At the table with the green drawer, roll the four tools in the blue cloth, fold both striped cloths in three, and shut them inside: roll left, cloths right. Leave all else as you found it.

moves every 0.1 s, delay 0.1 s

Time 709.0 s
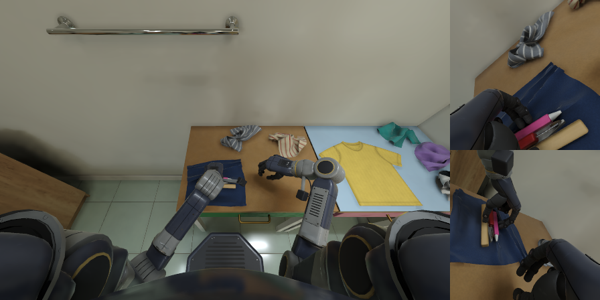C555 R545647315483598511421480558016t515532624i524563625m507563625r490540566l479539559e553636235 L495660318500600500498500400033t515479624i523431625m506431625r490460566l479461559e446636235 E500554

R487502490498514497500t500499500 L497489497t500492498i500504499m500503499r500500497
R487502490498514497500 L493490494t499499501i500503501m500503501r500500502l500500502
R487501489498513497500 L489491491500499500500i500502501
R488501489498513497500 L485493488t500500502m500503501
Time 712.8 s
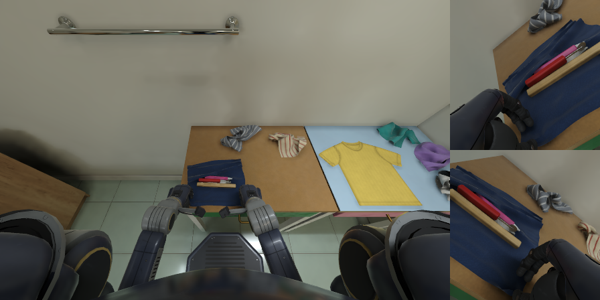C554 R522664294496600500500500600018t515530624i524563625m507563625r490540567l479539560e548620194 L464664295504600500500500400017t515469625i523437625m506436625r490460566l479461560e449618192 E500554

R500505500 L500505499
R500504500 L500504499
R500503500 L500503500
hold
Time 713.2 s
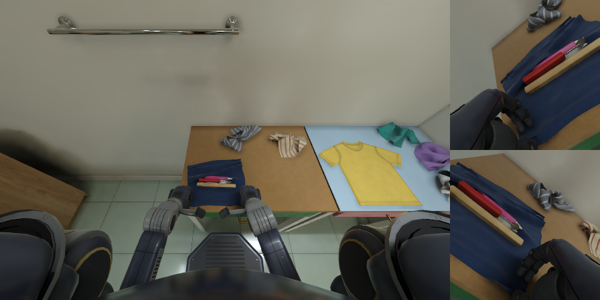C554 R522666294496600500500500600018t515530625i524563625m507563625r490540567l479539560e548620194 L464666295504600500500500400018t515469625i523437625m506437625r490460566l479461560e449618192 E500554

Rm500501501
Lt500501500
hold
Rt500505500i500496500m500496500 Lt500494500i500505500m500504500
Lt500495500
Rt500506500i500496500m500495500 Lt500494500i500505500m500504500
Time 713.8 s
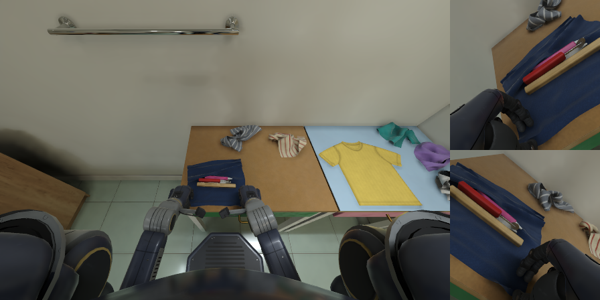C554 R522666295496600501500499600018t515530624i524563625m507563625r490540567l479539560e548620194 L464666295504600500500500400018t515469624i523437625m506437625r490460566l479461560e449618192 E500554

Rt500506499i500496500m500495500 Lt500493499i500505500m500505500
Rt500507499i500496500m500495500 Lt500493499i500505500
Ri500496500m500495500 Lt500493499i500506500m500505500
Rt500504500i500496500m500496500 Lt500494499i500506499m500505500
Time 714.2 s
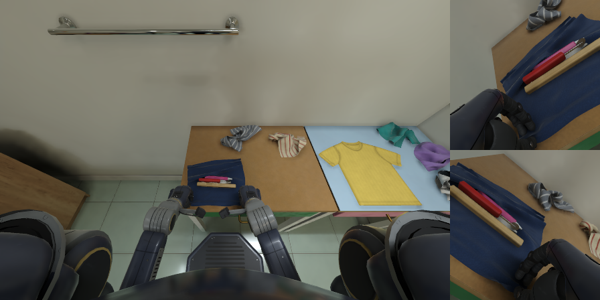C554 R522666295496600500500500600005t515536624i524557625m507555625r490540567l479539560e548620194 L464666295504600500500500400005t515464625i524445626m506444625r490460566l479461560e449618192 E500554

Rt500504500i500496500m500496500 Lt500495500i500506499m500505500
Rt500504500i500495500m500496500 Lt500495500i500506499m500505500
R501502500t500506500i500495500m500495500 Lt500494500m500505500
Rt500507499i500495499 Lt500495499i499502499m500501499
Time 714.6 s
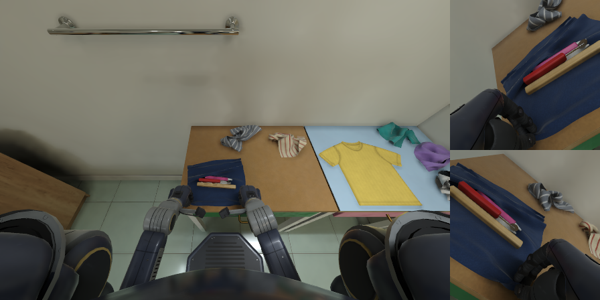C554 R522666295496600501500499600000t515539625i524552625m507551625r490540567l479539560e548620194 L464666295504600500500500400000t515460625i525449626m507448626r490460566l479461560e449618192 E500554

Rt500507499i500495499m499500500 Lt500490497i498504499m499504498r500500499l500500499
Rt500509497i499497499m499497498r500500499l500500499 Lt501486495i498506498m499506497r500500497l501500497
Rt501513495i498495498m499494497r500500497l501500497
R500503500 L500502501r500500497l501500497
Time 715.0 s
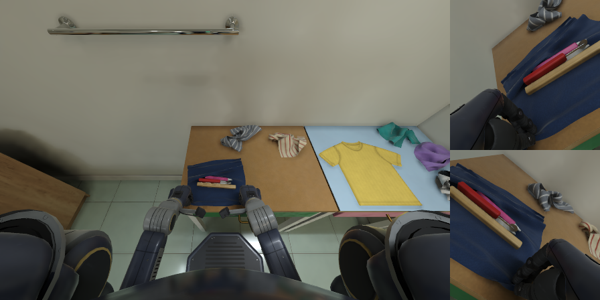C554 R522666295496600501500499600000t515539626i525550626m506551626r490540566l478539560e548620194 L464666295504600500500500400000t515460626i524450626m506449626r490460565l479461559e449618192 E500554

R500503501r500500497l501501497 Lr500500497l501500498
Rr500500497l501500497 L500502501r500500497l500500498
R500503501t501513496r500500497l500500498 L500502502r500500497l500500498
R500503502r500500497l500500498 Lr500500497l500500498
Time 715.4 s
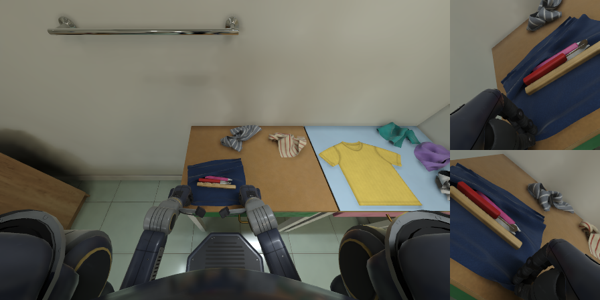C554 R522666295496600501500499600000t515539625i525549625m506549625r490540562l479540556e548620194 L464666295504600500500500400000t515461626i525452625m506449626r490460561l479461555e449618192 E500554

Rr500500497l500500498 L500502502l500499498
R500503502l500501498 Lr500499498l500499498
Rr500501497l500501498 L500502502l500499498
R500503501l500501498 Lr499499498
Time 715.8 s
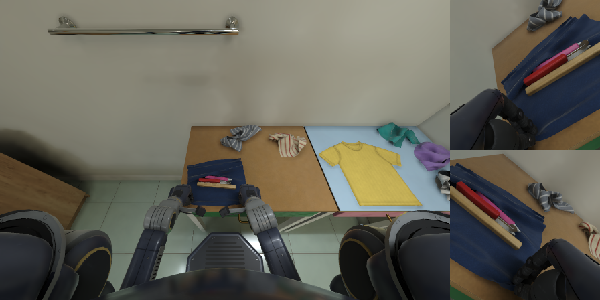C554 R522666296496600501500499600000t515539625i524549625m506549625r490540559l479540553e548621195 L464666296504600500500500400000t515461626i525452625m506449626r490460558l479460553e449619193 E500554

R500503501 L500502502l500499499
Rr499501499l500501499 Lr500499499
Lr500498499
Rr499502499
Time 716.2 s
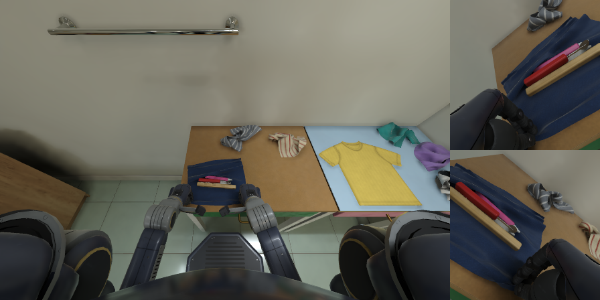C554 R522666296496600501500499600000t515539625i524549625m506549625r490542556l478541551e548621195 L464666296504600500500500400000t515461626i525452625m506450626r490458556l478458551e449619194 E500554

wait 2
R500500501 L500500501
R500498502 L500498502
R500494502 L501494503
R500491502 L501490502
R500490502499500500500 L500490502
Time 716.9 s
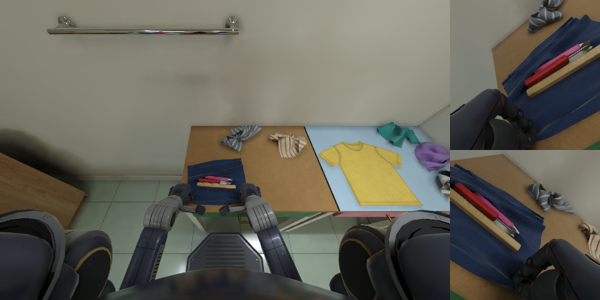C555 R522665296496600500500500600000t515539625i525549625m506550626r490543556l478542551e548621196 L464664297504600500500500400000t515461625i525452625m506449626r490457556l478458551e449620194 E500554

R500491503 L500491503499500500500
R500492505498500500500 L500492505497500500500
R501492507497500500500 L500492507497500500500
R500493508497500500500 L500493507497500500500
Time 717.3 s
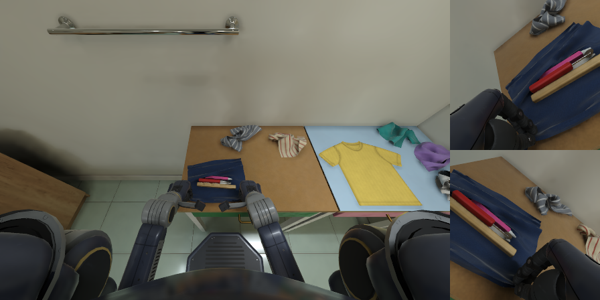C554 R522661298496600499500501600000t515539625i525549625m506550626r490543556l478542551e548624200 L464661298504600499500499400000t515461625i525452625m506449626r490457556l478458551e450623198 E500554

R500493507497500500500 L500493507496500500500
R500493507496500500500 L500493507496500500500
R500493507496500500500 L500493507496500500500
R500495508495500500500 L501495508496501500500
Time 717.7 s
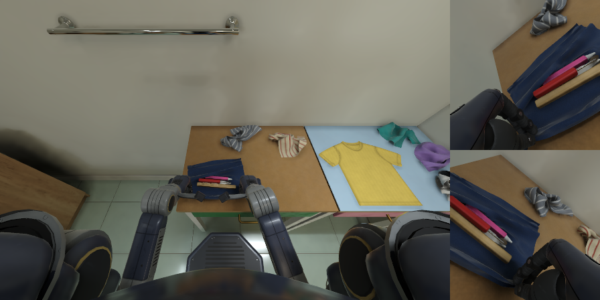C554 R522657301497600493500507600000t515539625i525549625m506550626r490543556l478542551e549629208 L464657301504600493500493400000t515461625i525452625m506449626r490457556l478458551e450628206 E500554

R500496509495500500500 L501496510495501500500
R500497510495500500500 L500497510494500500500
R500497510494499500500 L500497510494500500500
R500497510494499500500 L500497510494500500500
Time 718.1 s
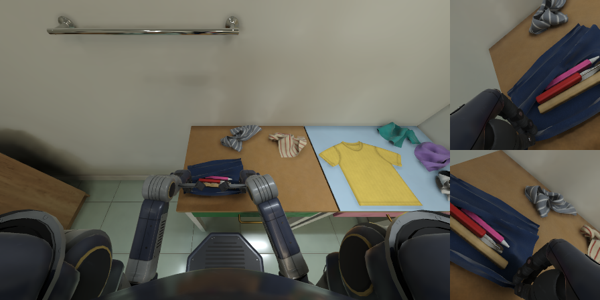C555 R522656304497599487500513599000t515539625i525549625m506550626r490543556l478542551e552633221 L464655305504599486499486401000t515461625i525452625m506449626r490457556l478458551e450632217 E500554

R500498509494500500500 L500497509495500500500
R501498507495500500500 L500497507496500500500
R501497505497500500500 L500498505497500500500
hold
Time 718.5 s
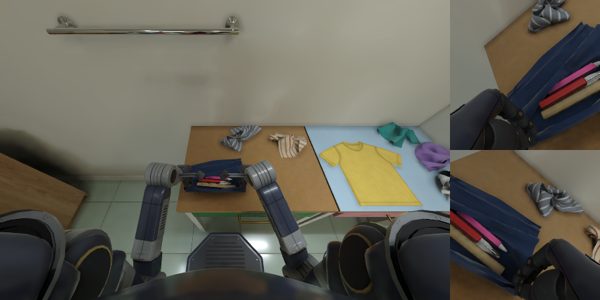C555 R522655309497597477499523597000t515539625i525549625m506550626r490543556l478542551e557636235 L464654309504597477499477403000t515461625i525452625m506449626r490457556l478458551e449635228 E500554

hold
hold
hold
hold
